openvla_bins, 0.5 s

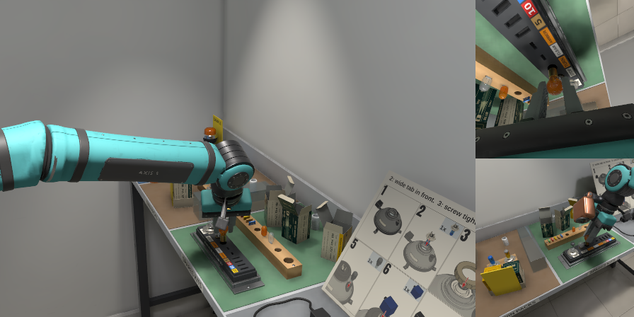R -35 167 1111, -8 68 73, -99 3 -14, 24. Camera 636, 2 -93 -36

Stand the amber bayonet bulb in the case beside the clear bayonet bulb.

128 139 132 128 128 128 48
